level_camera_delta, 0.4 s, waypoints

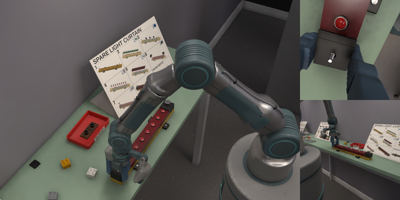R -101 1238 817, 0 100 0, 88 0 -48, 47. Base. Camera 1276, 0 71 70, 100 0 0

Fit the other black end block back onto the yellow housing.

R500500500500501500513 B500500500
